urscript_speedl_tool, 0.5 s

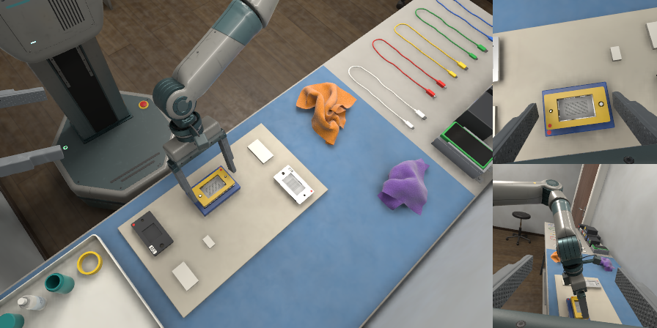R -303 515 307, 88 21 42, 45 -12 -88, 128. L -33 817 330, 29 90 -33, -75 0 -66, 115. Camera 894, 6 90 42, 100 -7 0

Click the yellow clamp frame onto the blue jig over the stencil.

speedl(in_tool([0.000, -0.001, 0.000, 0.00, 0.00, 0.00]), a=5) # right
rq_move(0) # right
speedl(in_tool([-0.009, 0.000, -0.153, 0.00, 0.00, 0.00]), a=5) # left
rq_move(0) # left
